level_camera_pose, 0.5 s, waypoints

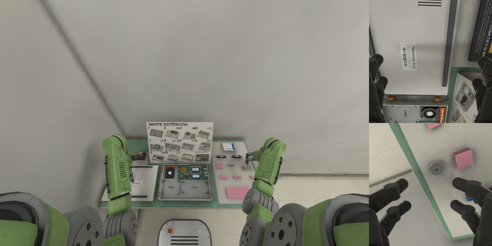R 465 786 364, 5 99 13, -94 0 34, 61, tips 19 -38 146, 18 39 147, -18 38 146, -18 -38 147. L -302 708 296, 0 100 0, 0 0 100, 126, tips 18 74 147, 18 -74 147, -18 -74 147, -18 74 147. Base. Camera 826, 0 74 68, 100 0 0
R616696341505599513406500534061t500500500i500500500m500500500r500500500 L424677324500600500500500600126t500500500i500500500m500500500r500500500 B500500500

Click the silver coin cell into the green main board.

R614696339505599513406500534021t500520500i500480500m500480500r500520500
